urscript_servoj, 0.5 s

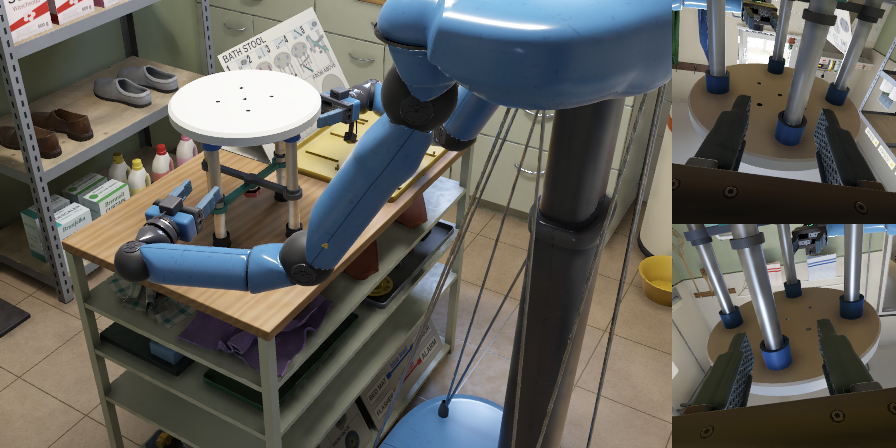R joints 23 22 67 96 -105 -89, 561 -191 192, 15 98 10, -99 15 -1, 56. L joints 24 23 66 96 -106 -89, 560 200 191, 15 -98 10, 99 15 0, 56. Torso joints 666. Base. Camera -427 1213 1047, 46 -69 -56, -84 -55 -1
servoj([0.4087, 0.3899, 1.1719, 1.6764, -1.8292, -1.5583]) # right
rq_move(103) # right
servoj([0.4270, 0.3991, 1.1577, 1.6739, -1.8490, -1.5564]) # left
rq_move(103) # left
set_torso([0.666])
set_base([0.000, 0.000, 0.0000])

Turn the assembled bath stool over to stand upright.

servoj([0.4211, 0.3631, 1.2115, 1.6806, -1.8173, -1.5468]) # right
servoj([0.4383, 0.3733, 1.1916, 1.6827, -1.8363, -1.5510]) # left
set_base([0.000, 0.000, -0.0002])
